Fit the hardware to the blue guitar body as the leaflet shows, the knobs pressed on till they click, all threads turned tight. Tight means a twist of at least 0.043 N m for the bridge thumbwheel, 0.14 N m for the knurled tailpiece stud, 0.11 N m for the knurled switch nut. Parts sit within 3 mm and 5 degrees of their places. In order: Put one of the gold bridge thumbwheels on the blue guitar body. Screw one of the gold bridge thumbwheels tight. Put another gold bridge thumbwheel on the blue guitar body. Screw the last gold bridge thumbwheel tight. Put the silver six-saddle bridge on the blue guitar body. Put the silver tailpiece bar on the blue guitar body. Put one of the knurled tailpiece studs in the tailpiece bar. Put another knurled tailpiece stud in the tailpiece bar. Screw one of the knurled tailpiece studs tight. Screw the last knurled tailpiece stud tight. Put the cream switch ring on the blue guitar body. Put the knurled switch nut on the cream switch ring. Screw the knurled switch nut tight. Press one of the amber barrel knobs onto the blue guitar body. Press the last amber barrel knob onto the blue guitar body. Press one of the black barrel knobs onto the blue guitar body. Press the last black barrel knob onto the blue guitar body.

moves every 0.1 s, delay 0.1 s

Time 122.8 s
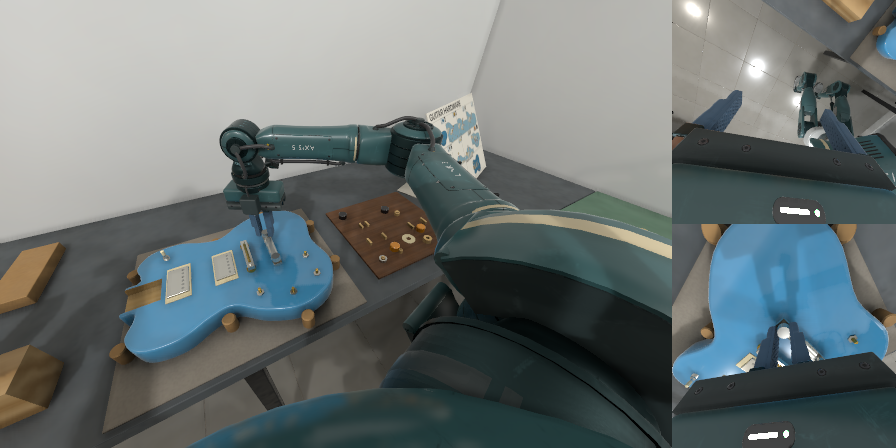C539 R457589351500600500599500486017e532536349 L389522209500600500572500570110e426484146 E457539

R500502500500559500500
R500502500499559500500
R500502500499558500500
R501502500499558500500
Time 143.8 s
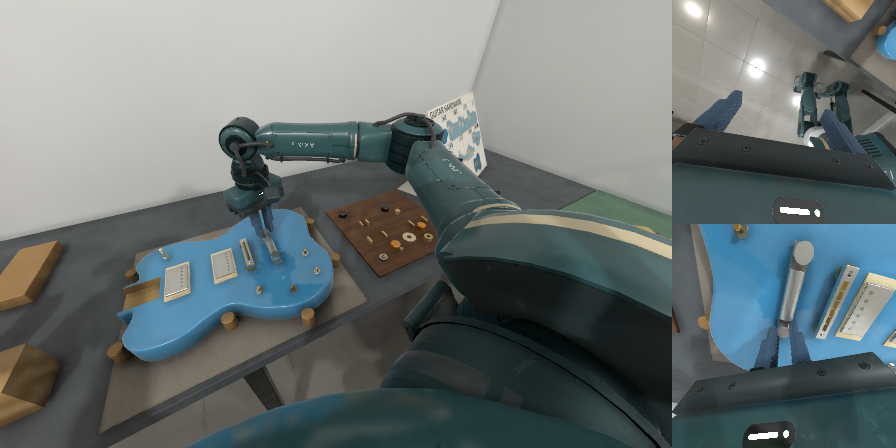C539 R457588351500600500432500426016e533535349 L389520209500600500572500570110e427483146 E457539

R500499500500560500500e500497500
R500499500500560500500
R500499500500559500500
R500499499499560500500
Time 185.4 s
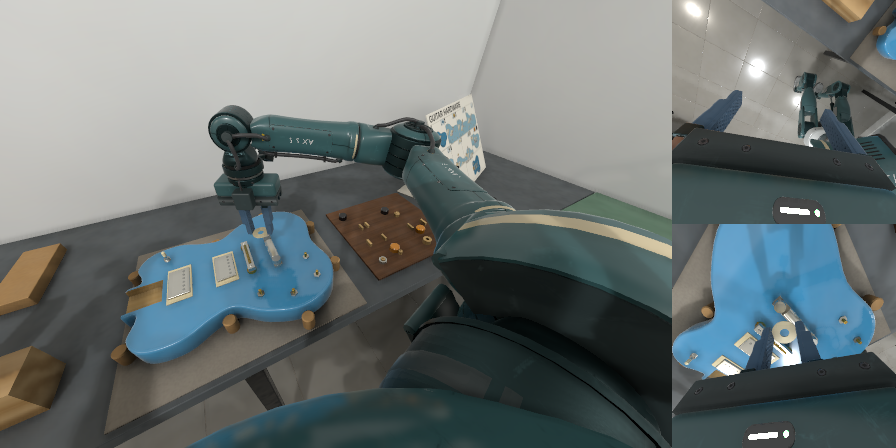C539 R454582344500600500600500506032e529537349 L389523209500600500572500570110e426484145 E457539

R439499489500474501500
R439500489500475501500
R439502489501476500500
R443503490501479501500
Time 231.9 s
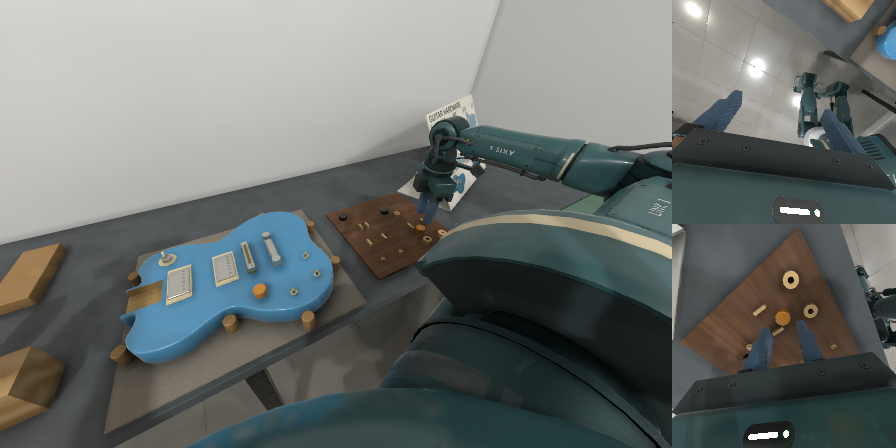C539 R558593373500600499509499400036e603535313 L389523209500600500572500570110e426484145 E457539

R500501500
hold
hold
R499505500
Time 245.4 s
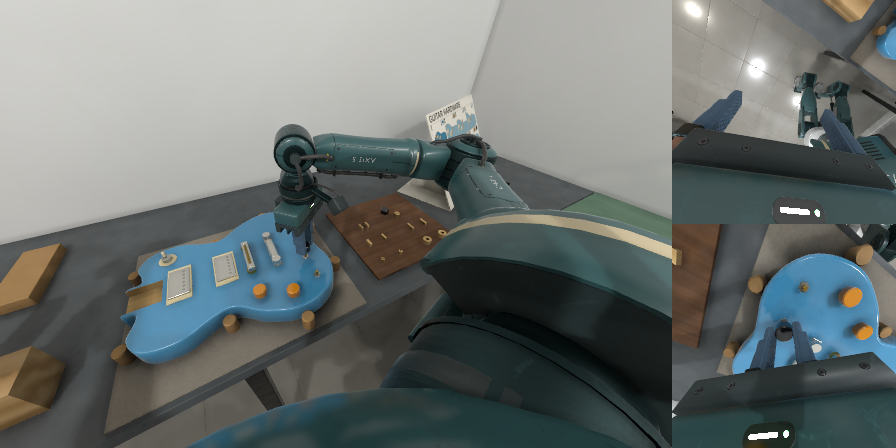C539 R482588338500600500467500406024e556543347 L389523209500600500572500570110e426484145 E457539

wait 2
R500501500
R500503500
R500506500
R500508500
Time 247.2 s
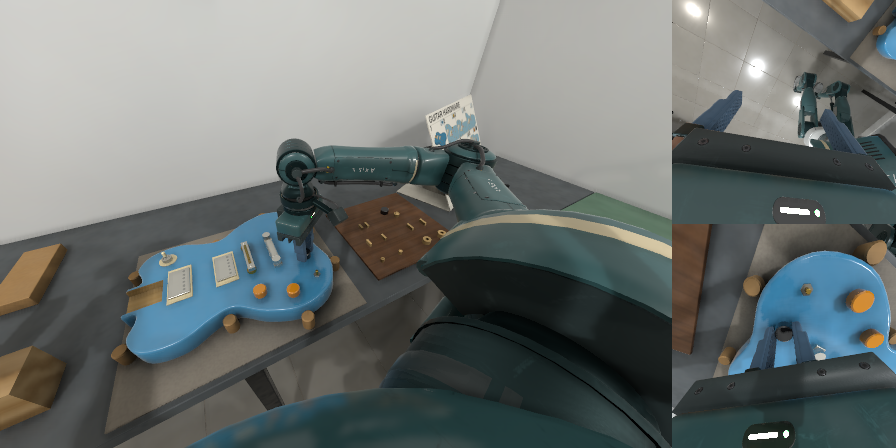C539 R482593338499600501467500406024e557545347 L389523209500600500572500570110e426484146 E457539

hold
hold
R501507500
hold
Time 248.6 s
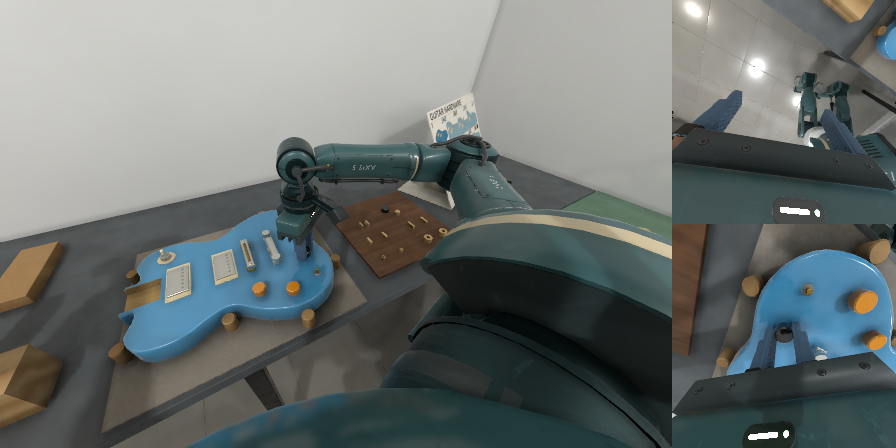C539 R482593338499600500467500406024e557543346 L389521209500600500572500570110e427484146 E457539

R501498500500500499509
hold
hold
R500499500
R500493500
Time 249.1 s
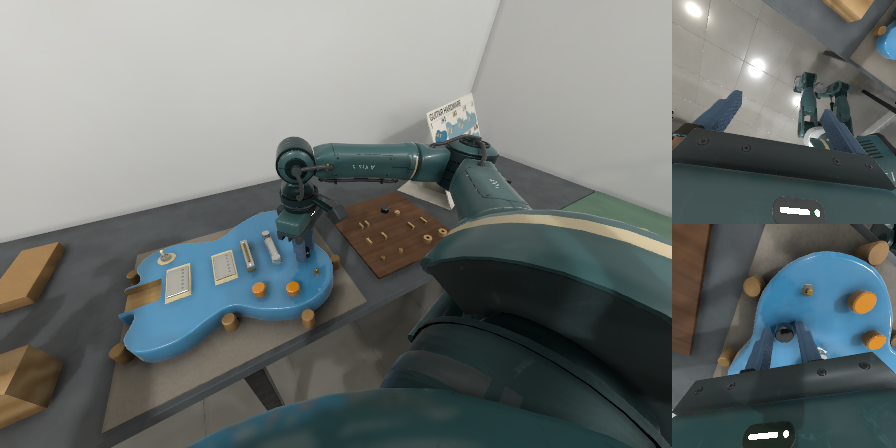C539 R482592338500600500467500406032e557543347 L389521209500600500572500570110e426484146 E457539

R501486501500500500503
R507477507
R516472516
R528480528
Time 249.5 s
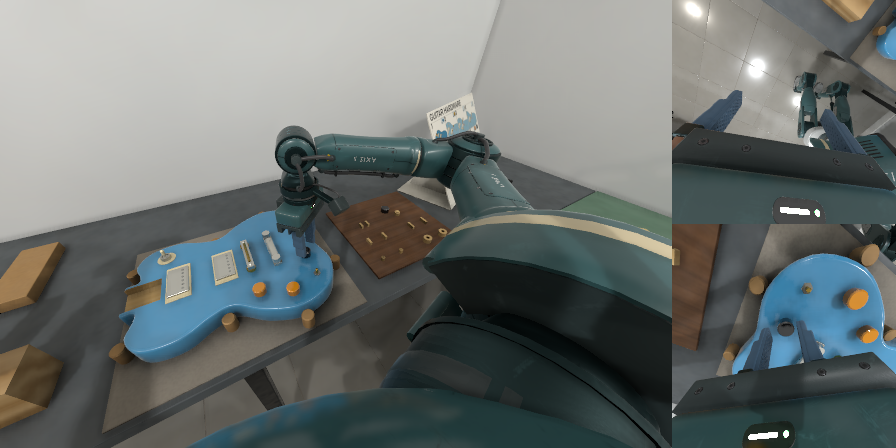C539 R483586339500600500467500406035e558541347 L389521209500600500572500570110e426484146 E457539

R537493538
R542500542
R543500543
R542500543
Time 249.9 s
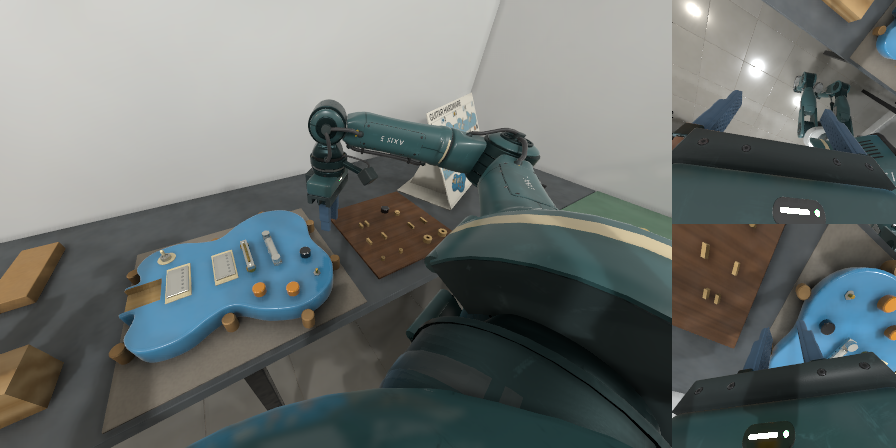C539 R497581354500600500467500406035e571540342 L389521209500600500572500570110e426484146 E457539

R542500543
R542500543
R542501543
R541503542
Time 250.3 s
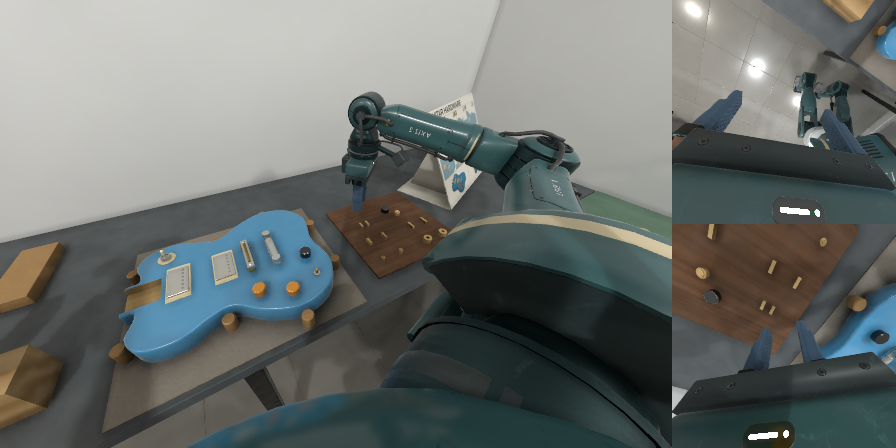C539 R516581373500600499467499406035e580539336 L389521209500600500572500570110e426484146 E457539

R540507541
R533518534
R525528526
R516526517
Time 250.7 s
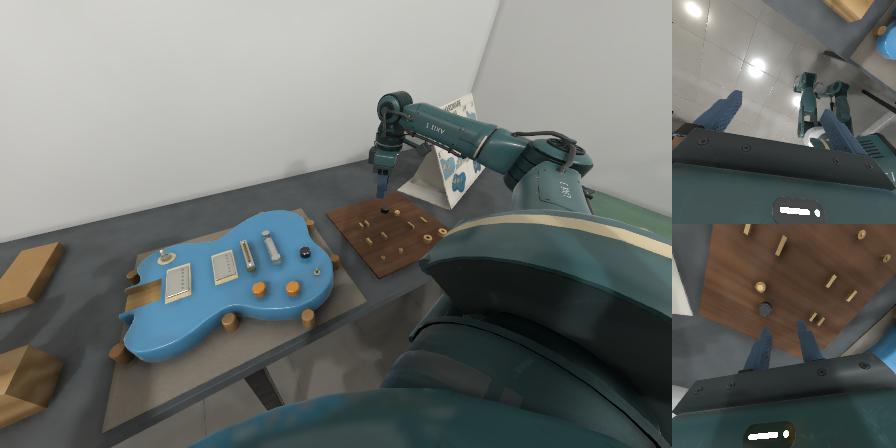C539 R532585390500600499467499406035e583540335 L389521209500600500572500570110e426484146 E457539

R508517510
R502508504
hold
hold
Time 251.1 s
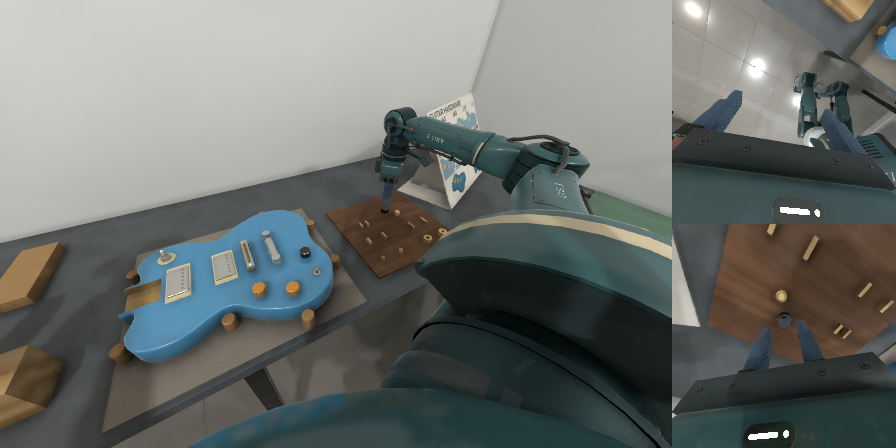C539 R537593395500600499467500406035e582541335 L389521209500600500572500570110e426484146 E457539

hold
R500505500
R500510499
R499517499
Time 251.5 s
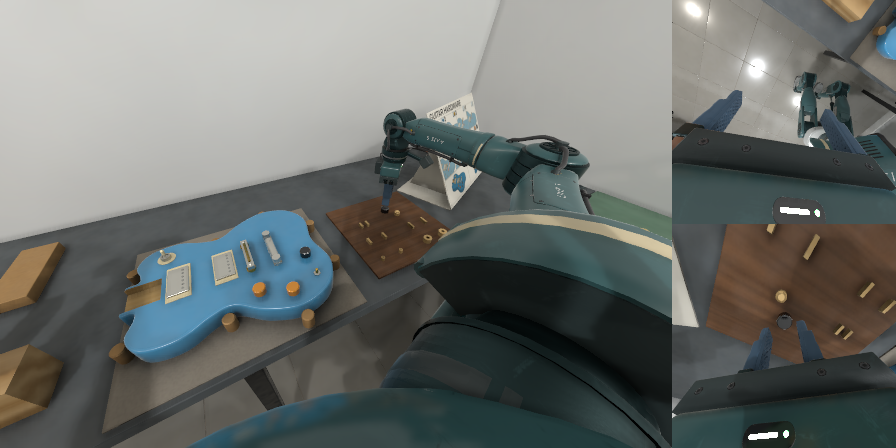C539 R537595395500600500467500406035e583541335 L389521209500600500572500570110e426484146 E457539

R499520500
R499518500
R500512500
hold
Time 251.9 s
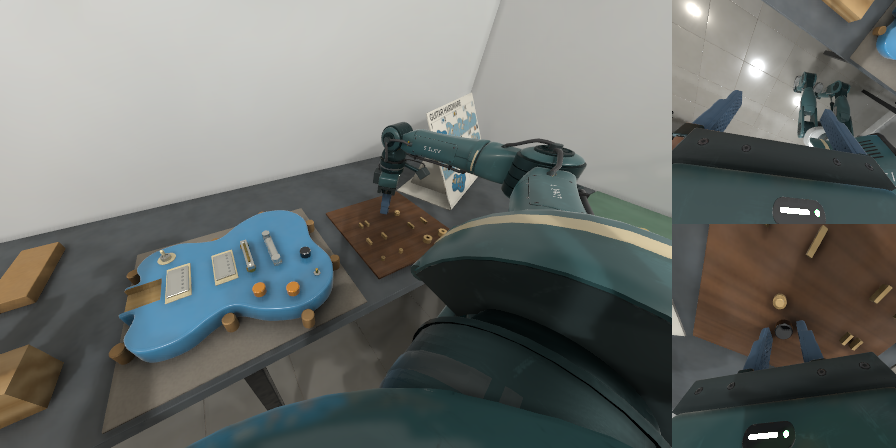C539 R536602394500600500467500406035e582542335 L389521209500600500572500570110e426484146 E457539

R500501500
hold
R500500500500500500465
hold
hold
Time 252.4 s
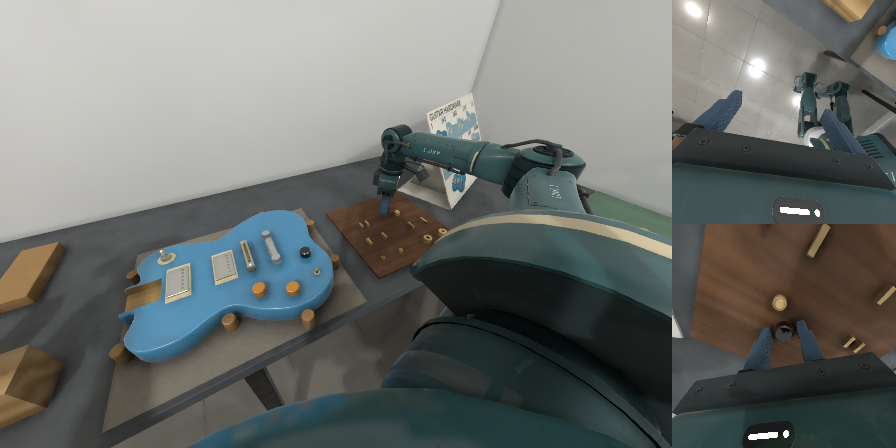C539 R536603394500600500467500406033e582542335 L389521209500600500572500570110e426484146 E457539

hold
hold
hold
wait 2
R500494500
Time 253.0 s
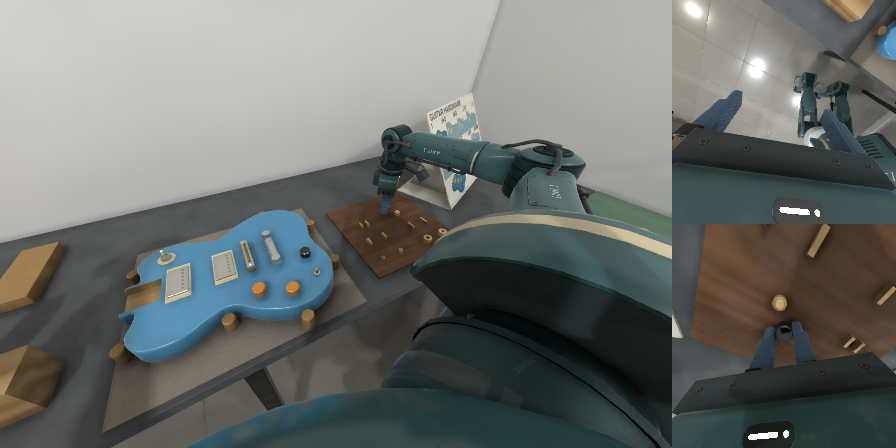C539 R536603394500600500467500406024e582542335 L389521209500600500572500570110e426484146 E457539

R500485500
R499472499
R497462496
R489459485
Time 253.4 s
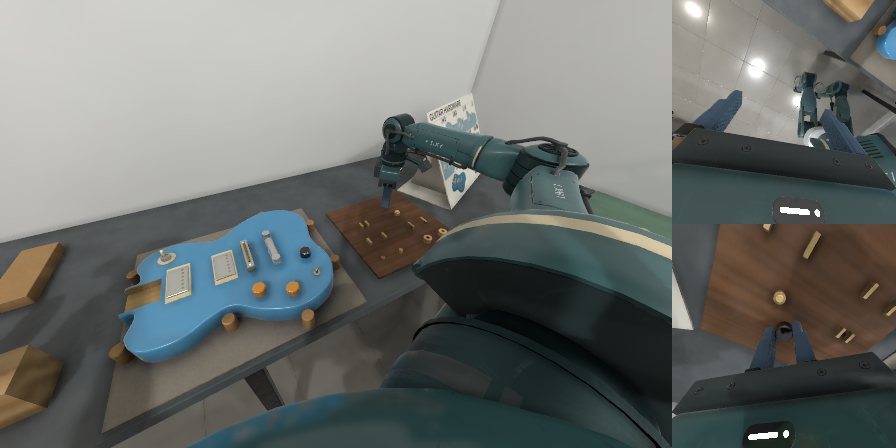C539 R536594394500600500467500406024e583541335 L389521209500600500572500570110e426484146 E457539

R481463472
R473477461
R469491454
R467499452
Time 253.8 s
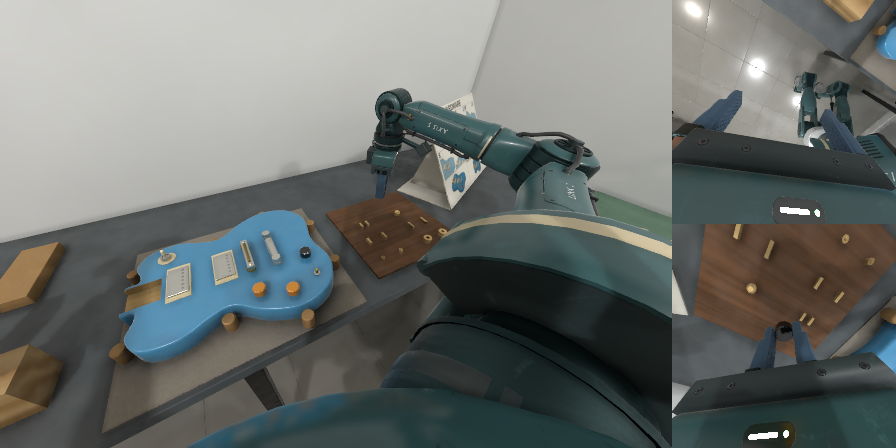C539 R527581381500600501467501406024e584539334 L389521209500600500572500570110e426484146 E457539

R466501452e498497501 Le500500500
R466501451
R466500451
R466502452
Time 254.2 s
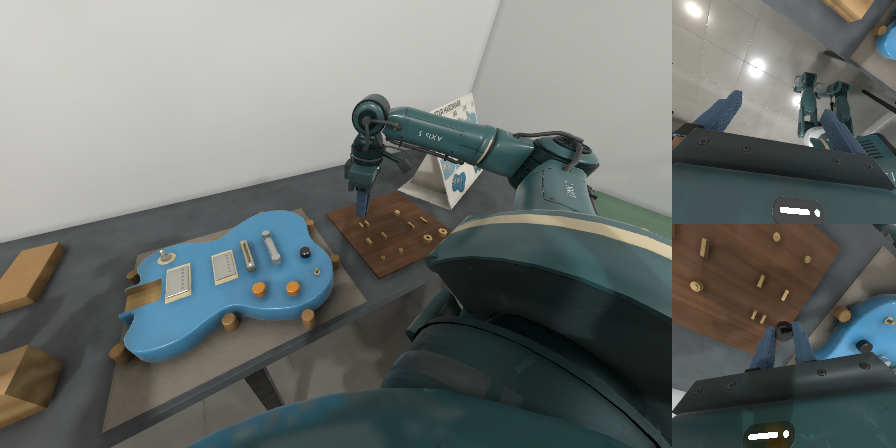C539 R513581360500600501467501406024e584539334 L389521209500600500572500570110e426484146 E457539

R466502452
R465501452
R466501453
R470505457e468500516
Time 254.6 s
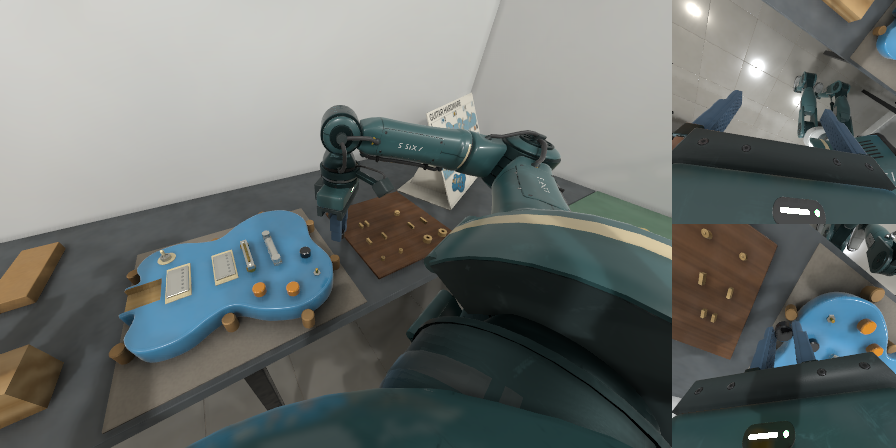C539 R499581340500600500467501406024e575539340 L389521209500600500572500570110e426484146 E457539

R475509463e471499513
R483511476e480501508
R491511487e490503504
R497507495e497503501
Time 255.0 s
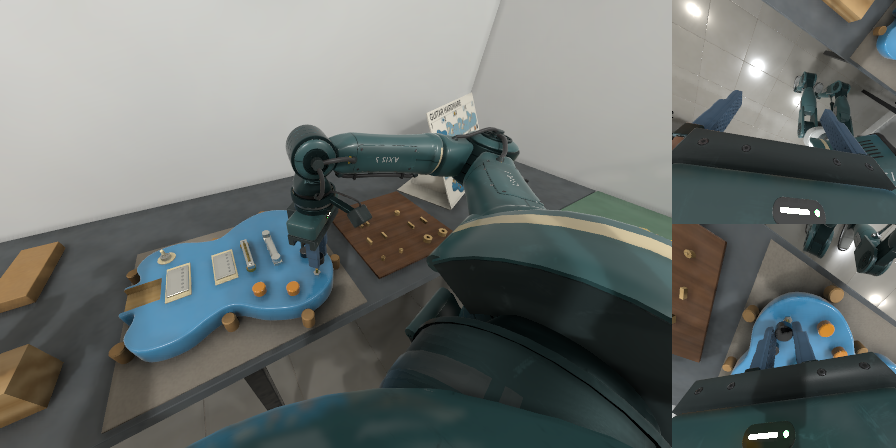C539 R490585326500600500467500406024e563539345 L389521209500600500572500570110e427484146 E457539

Re499502500
hold
hold
R500502500
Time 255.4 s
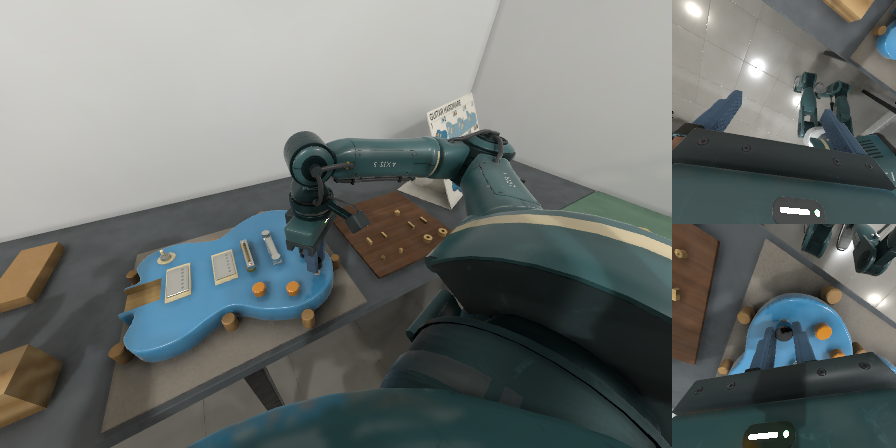C539 R489586325500600500467500406024e562540345 L389521209500600500572500570110e426484146 E457539

R500504500
R500506500
R500507501
R500506500
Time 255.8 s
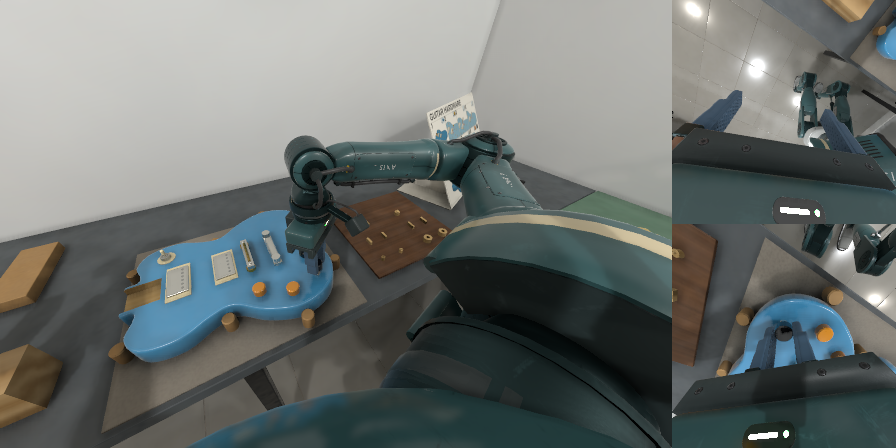C539 R489588325500600500467500406024e562541345 L389521209500600500572500570110e426484146 E457539

R500504500
R500502500
hold
hold
R500502500
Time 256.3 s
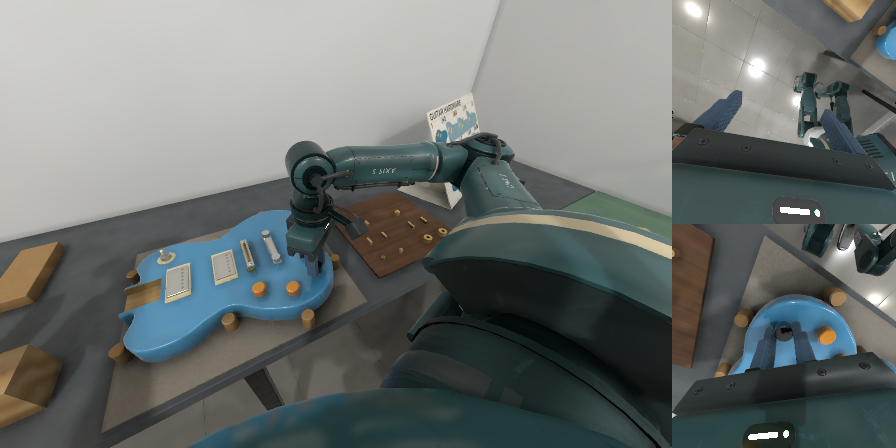C539 R489590325500600500467500406024e562542345 L389521209500600500572500570110e426484146 E457539

R500505500
R500508500
R500509500
R500509500
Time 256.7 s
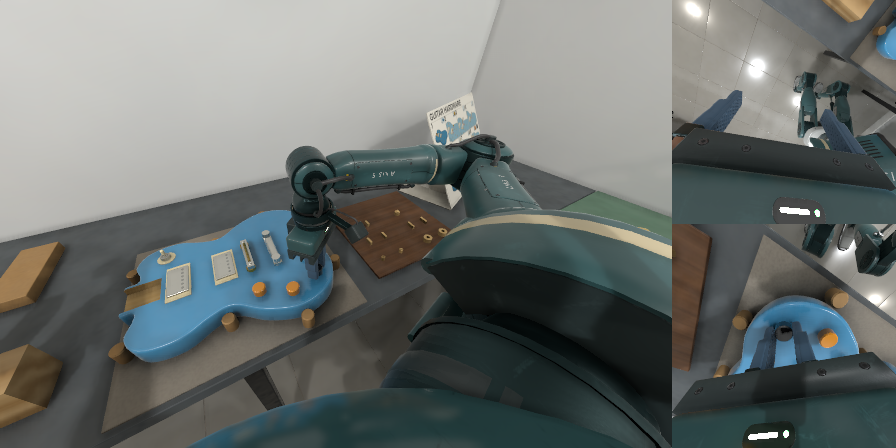C539 R489591325500600500467500406024e562542345 L389521209500600500572500570110e426484146 E457539

R500511500
hold
hold
hold
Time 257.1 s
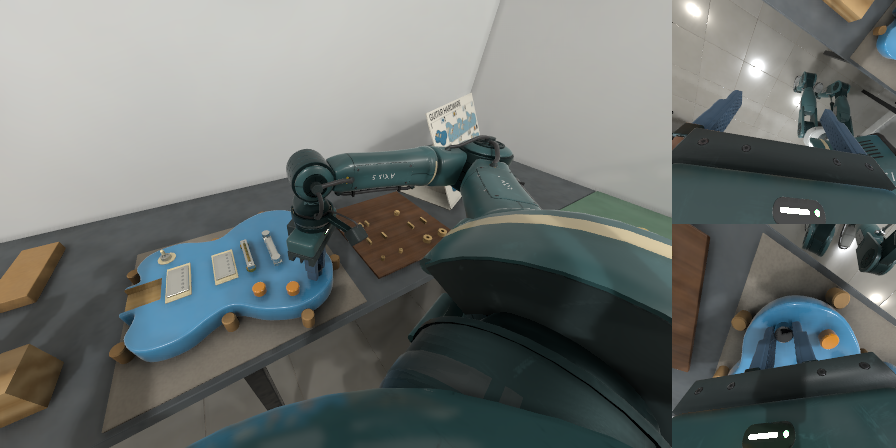C539 R489592326500600500467500406024e562543345 L389521209500600500572500570110e426484146 E457539

R501505500
R501503500
R501500500
R501498500
hold
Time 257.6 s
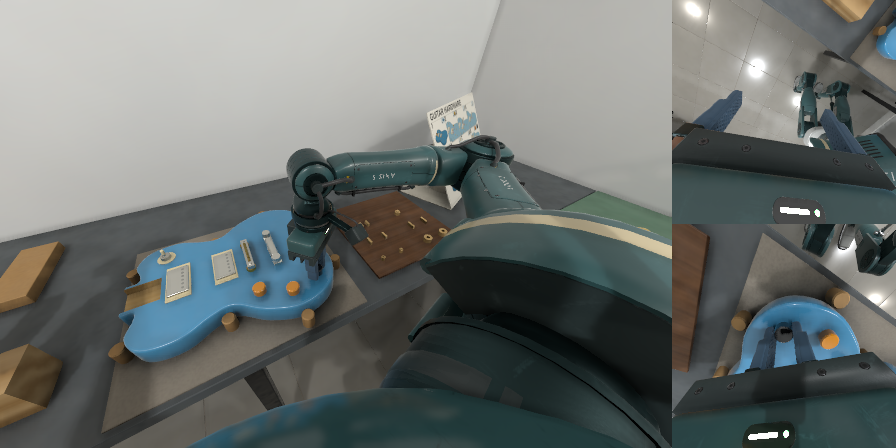C539 R489592325500600500467500406024e562543345 L389521209500600500572500570110e427484146 E457539

hold
R500498500500500500510
R500498500500500500509
hold
R500499500
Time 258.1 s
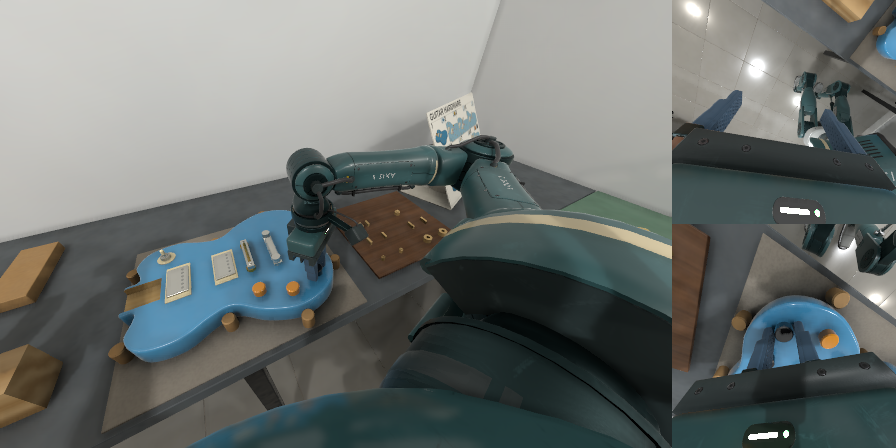C539 R489592325500600500467500406033e562543345 L389521209500600500572500570110e426484146 E457539

R500497500
R500492500
R501482500
R501470501
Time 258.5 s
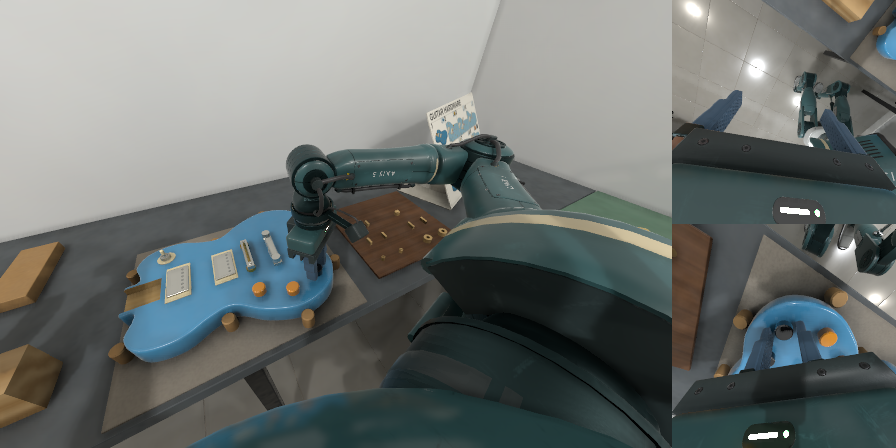C539 R489590325500600500467500406033e562542345 L389521209500600500572500570110e426484146 E457539

R504461505500500500527
R508455512
R514455520
R519458528
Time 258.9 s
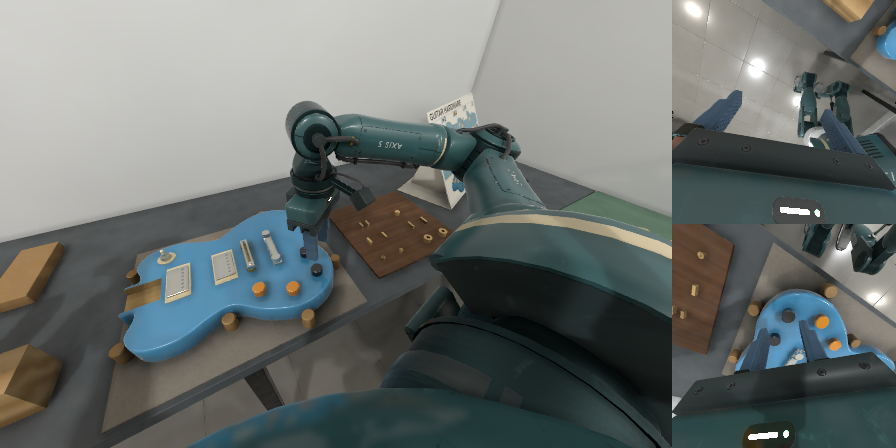C539 R491574328499600500467500406046e563537345 L389521209500600500572500570110e426484146 E457539

R521465530
R520471527
R515477521
R509485514
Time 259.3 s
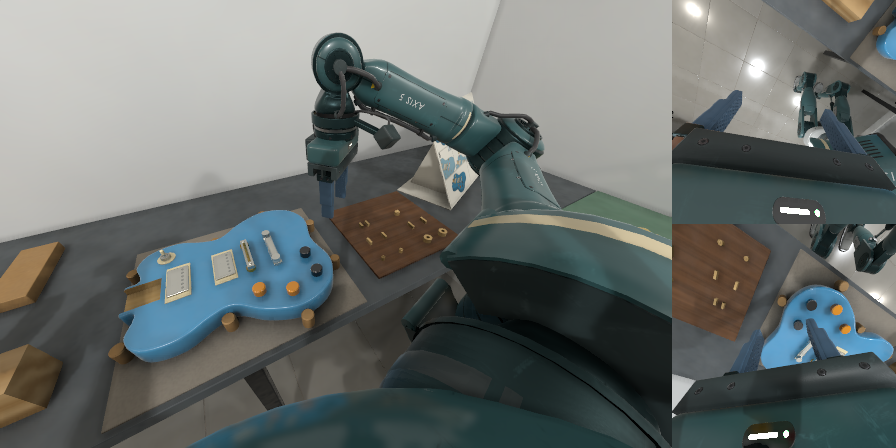C539 R499559340499600500467500406060e569534343 L389521209500600500572500570110e426484146 E457539

R505492508e501496499
Re501496499
hold
hold
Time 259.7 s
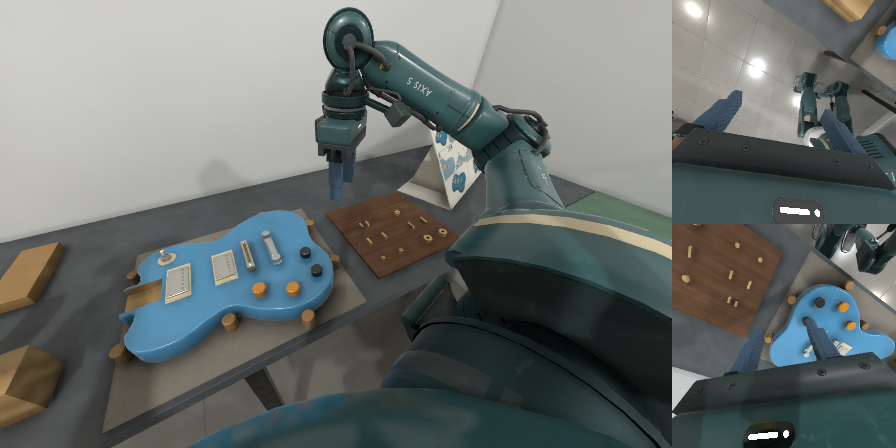C539 R502555344500600500467500406060e570533342 L389522209500600500572500570110e426484146 E457539

R500500500
hold
hold
hold
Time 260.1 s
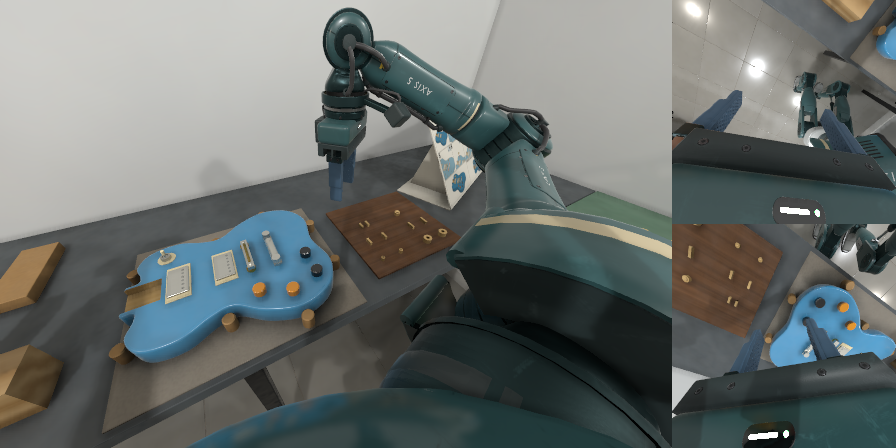C539 R502554344500600500467500406060e570533342 L389521209500600500572500570110e426484146 E457539

hold
hold
hold
hold
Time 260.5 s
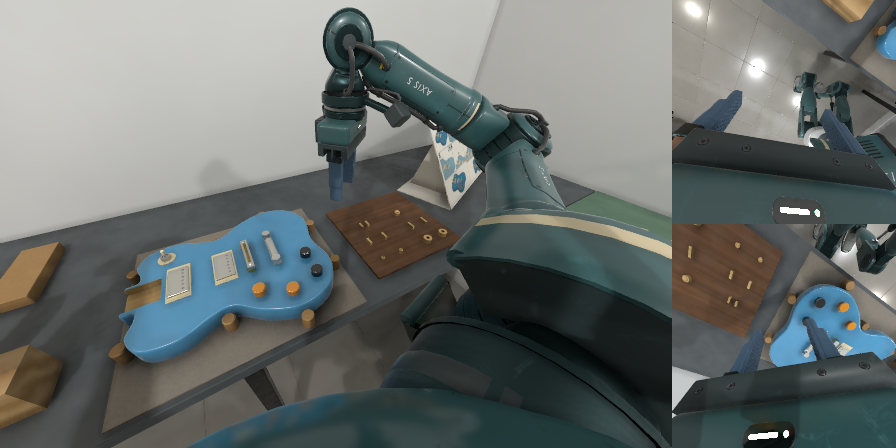C539 R502554344500600500467500406060e570533342 L389521209500600500572500570110e426484146 E457539

done
